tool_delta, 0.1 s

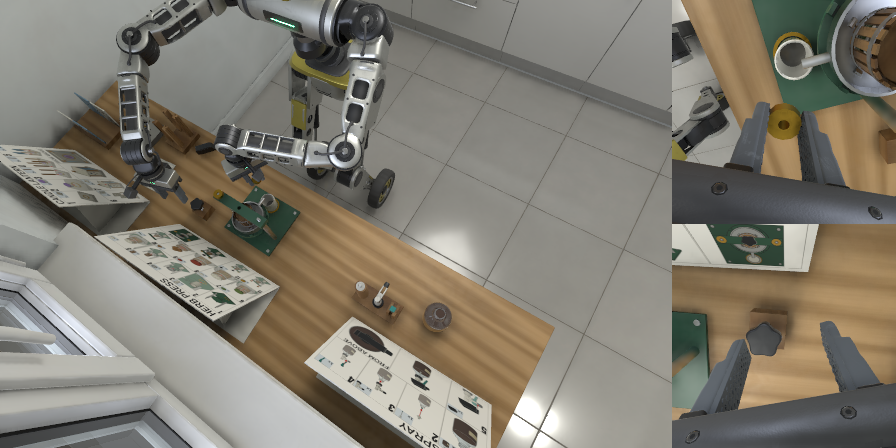R -628 986 486, -4 99 -15, -96 0 28, 60. L -372 983 527, 0 100 0, -89 0 -46, 25. Base. Camera 1128, -12 93 35, 99 13 0

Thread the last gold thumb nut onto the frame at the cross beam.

R485484514502493483500 L541508475500500482491 B500500500
